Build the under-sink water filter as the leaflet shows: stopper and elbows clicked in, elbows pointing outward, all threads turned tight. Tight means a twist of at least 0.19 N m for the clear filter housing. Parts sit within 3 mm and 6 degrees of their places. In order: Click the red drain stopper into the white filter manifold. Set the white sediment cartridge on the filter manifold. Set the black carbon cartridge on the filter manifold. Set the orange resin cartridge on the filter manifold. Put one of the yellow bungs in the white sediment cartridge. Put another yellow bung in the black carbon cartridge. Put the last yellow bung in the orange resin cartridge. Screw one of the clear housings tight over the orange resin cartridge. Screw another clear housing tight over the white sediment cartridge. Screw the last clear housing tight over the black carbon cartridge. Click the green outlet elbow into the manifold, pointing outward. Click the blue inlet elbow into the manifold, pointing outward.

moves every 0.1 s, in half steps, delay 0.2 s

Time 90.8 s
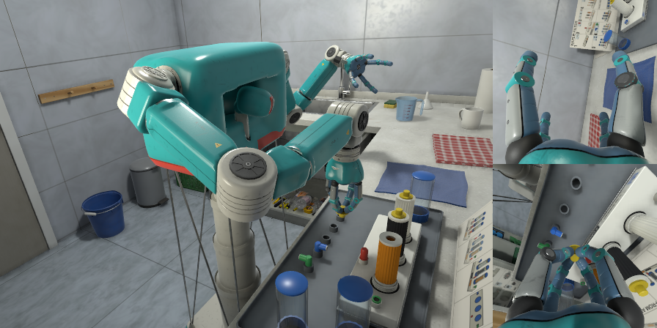C524 R550603410500600500566500425009t500489623i511500623m500511623r488500623e495560366 L608551543539522411413541473126t500573623i573500623m500427623r427500623e538592588

R535452413498500499500
R534458414
R531470422
R522490440
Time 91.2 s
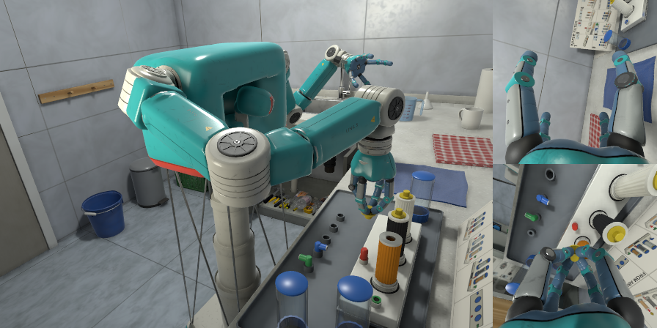C524 R557593391500600500566500425009t500489623i511500623m500511623r488500623e493550360 L608551543539522411413541473126t500573623i573500623m500427623r427500623e538592588

R513508460
R506514481
R502512496
hold
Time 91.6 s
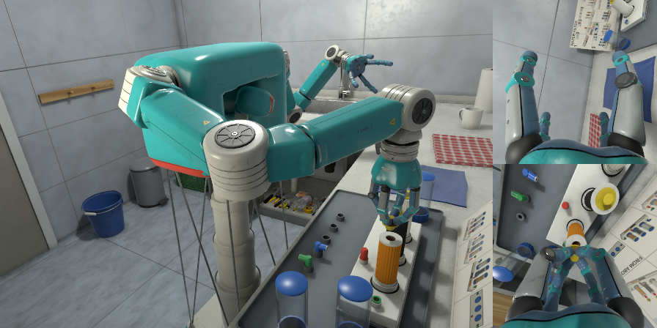C524 R562592379500600500566500425009t500489623i511500623m500511623r488500623e493547359 L608551543539523411413541473126t500573623i573500623m500427623r427500623e538592588

R499500502
hold
hold
Rt500508496i488499493m500488494r512499493
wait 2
R500508500
R500518500
